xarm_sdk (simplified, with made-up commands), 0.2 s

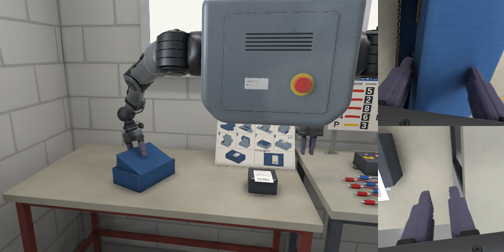R 442 -220 202, 1 0 -100, 6 -100 0, 23. L 501 536 115, -12 -29 -95, -40 -86 32, 69. Base. Camera -716 84 599, 95 16 -26, 17 -99 0
right.set_servo_cartesian([442.2, -219.6, 201.8, 179.9, -0.4, 3.7])
right.set_gripper_position(208)
left.set_servo_cartesian([501.5, 536.0, 115.2, 161.5, -0.5, -24.5])
left.set_gripper_position(624)
base.move(0.0, 0.0, 0.0)

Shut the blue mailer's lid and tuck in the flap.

right.set_servo_cartesian([441.6, -220.6, 201.8, 179.9, -0.4, 3.7])
left.set_servo_cartesian([505.0, 541.9, 107.3, 162.6, -0.1, -24.5])
left.set_gripper_position(811)
